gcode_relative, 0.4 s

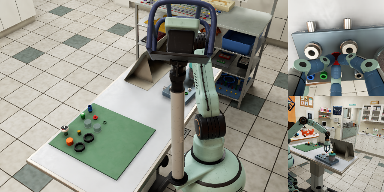R 502 -193 112, 0 0 -100, -19 -98 0, 7, tips 0 -11 146, 10 6 146, -10 6 146. Base. Camera -721 733 1225, 67 -37 -64, -49 -87 0

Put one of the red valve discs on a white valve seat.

G91 G1 X7.2 Y-24.4 Z-13.6 A0.0 B0.0 C0.0 S0.0
M100 (thumb) 0.0 -1.1 1.0
M100 (index) 1.9 1.0 1.8
M100 (middle) -3.8 0.6 2.4
